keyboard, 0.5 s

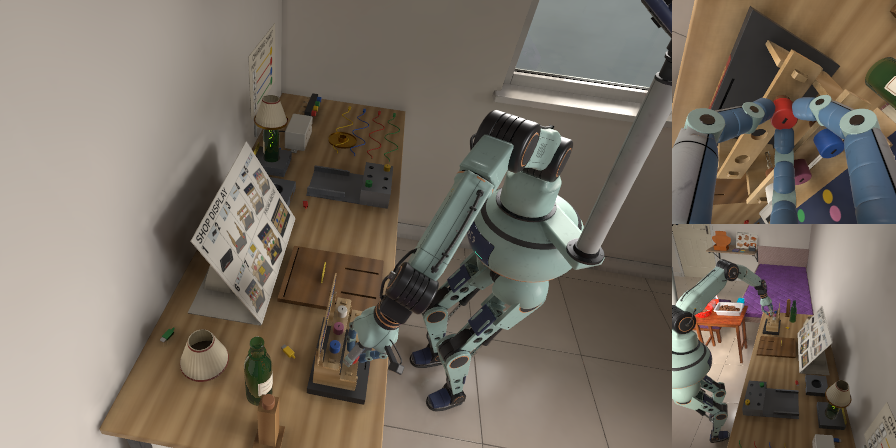R 117 862 556, -30 95 4, -94 -31 14, 18, tips 0 -17 147, 15 8 146, -14 9 146. Base. Camera 971, 6 66 75, 100 -9 0

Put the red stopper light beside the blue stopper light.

> a1 f8 x15
